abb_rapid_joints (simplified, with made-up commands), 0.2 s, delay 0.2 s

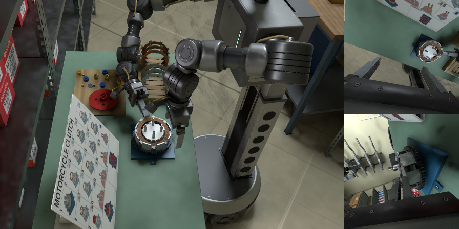R joints 73 12 -112 81 3 28 -23, 480 145 91, -22 94 -26, 6 -25 -97, 6. L joints -31 137 33 116 -64 31 149, 448 391 292, 0 0 -100, 0 -100 0, 110. Torso joints 779. Camera 695 1061 1151, -22 -63 -74, -97 23 9
T_ROB_R: MoveAbsJ [73.4,12.0,-111.5,81.2,2.5,28.0,-23.1], v10, fine, tool0;
T_ROB_R: g_MoveTo 6.3;
T_ROB_L: MoveAbsJ [-30.6,136.6,32.9,116.2,-64.3,30.9,149.0], v10, fine, tool0;
T_ROB_L: g_MoveTo 110.0;
Set_torso [779.4];

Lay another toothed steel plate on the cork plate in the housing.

T_ROB_R: MoveAbsJ [85.5,18.4,-113.1,96.1,-3.5,19.3,-14.9], v300, fine, tool0;
T_ROB_R: g_MoveTo 8.1;
T_ROB_L: MoveAbsJ [-30.3,136.6,32.8,116.2,-64.4,31.2,148.9], v10, fine, tool0;
Set_torso [777.6];
